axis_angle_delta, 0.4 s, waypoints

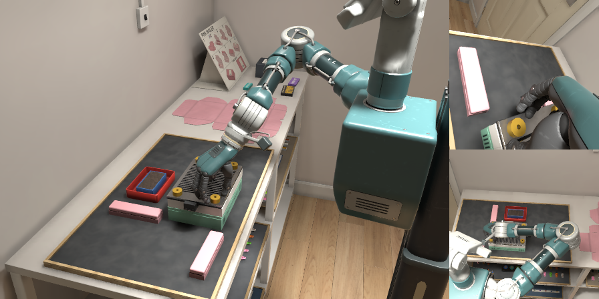R 408 26 114, 0 -1 -100, 61 79 -1, 38, tips 14 20 125, 24 73 126, 6 72 125, -10 40 59, -22 41 53. Base. Camera 20 855 743, 35 -81 -48, -91 -41 2

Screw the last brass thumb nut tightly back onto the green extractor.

position: -0.1 0.1 -0.1; rotation: 0.00 0.02 1.00 28.1; gripper: 4.1; thumb: 0.1 -0.1 0.0; index: 0.0 0.2 0.0; middle: 0.0 0.2 0.0; ring: 0.0 0.0 0.4; little: 0.0 -0.1 0.5
base: 0.0 0.0 0.0
